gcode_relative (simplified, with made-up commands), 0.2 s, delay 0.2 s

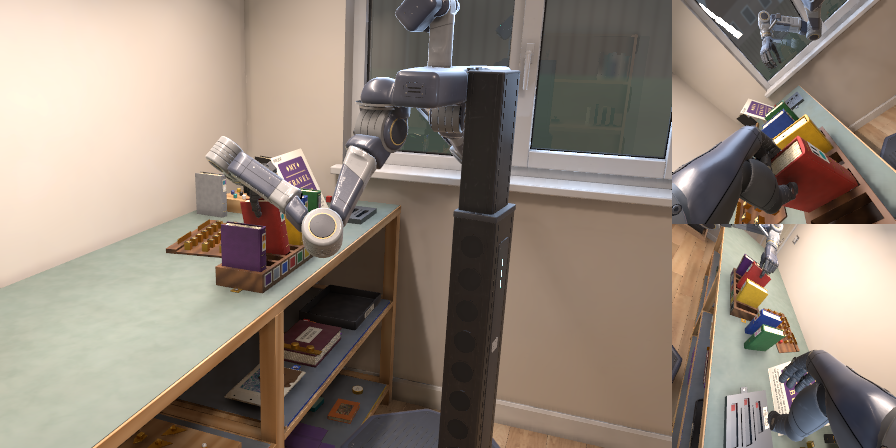R 386 -296 264, 14 0 -99, 46 88 7, 42, tips 15 18 124, 21 75 125, 4 75 125, -12 76 122, -28 78 109. L 391 281 169, 8 -27 -96, -19 94 -28, 15, tips 15 -25 124, 15 -66 125, 6 -45 62, -10 -43 56, -22 -41 51. Base. Camera -615 1542 590, 50 -82 -28, -85 -53 2

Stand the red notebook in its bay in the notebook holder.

T1 G91 G1 X0.0 Y-0.3 Z-0.1 A0.0 B0.0 C0.0 S42.3
T2 G91 G1 X-5.2 Y-6.9 Z-9.0 A2.6 B-2.2 C-0.1 S0.3
